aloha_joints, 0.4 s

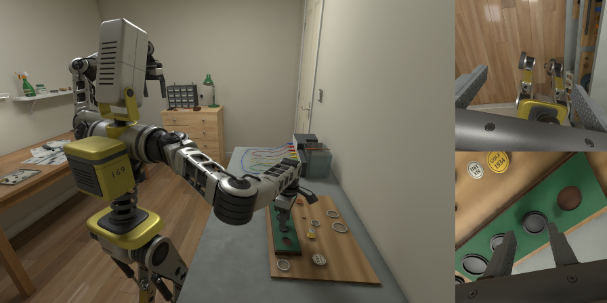R joints 100 120 -110 112 -98 81 -94, 202 -539 62, 1 2 -100, -100 5 0, 41. L joints 155 31 -120 87 -38 103 -132, 368 166 453, 0 0 -100, 0 -100 0, 110. Torso joints 443. Base. Camera -421 -664 591, 81 45 -39, 47 -88 -4
[2.700, 0.544, -2.091, 1.524, -0.669, 1.803, -2.312, 1.00, 1.737, 2.090, -1.916, 1.946, -1.705, 1.413, -1.641, 0.38, 0.443, 0.000, 0.000, 0.000]

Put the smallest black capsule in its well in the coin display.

[2.701, 0.544, -2.091, 1.523, -0.668, 1.803, -2.312, 1.00, 1.778, 1.835, -1.936, 1.870, -1.589, 1.417, -1.482, 0.38, 0.442, 0.000, 0.000, 0.000]
